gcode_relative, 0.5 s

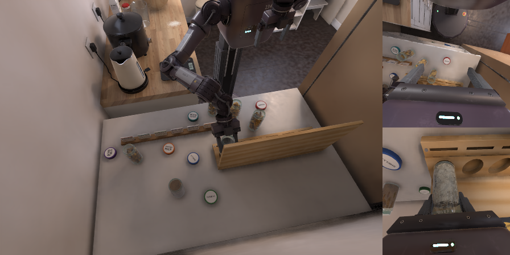R 634 -328 123, 64 -2 -77, 4 100 0, 58. L 306 -37 350, 0 0 -100, 0 100 0, 110. Base. Camera 901 -541 862, -49 11 -87, 28 96 -4

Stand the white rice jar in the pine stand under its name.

T1 G91 G1 X10.7 Y0.7 Z-20.5 A-0.4 B0.1 C0.0 S49.0
T2 G91 G1 X0.3 Y0.3 Z-0.1
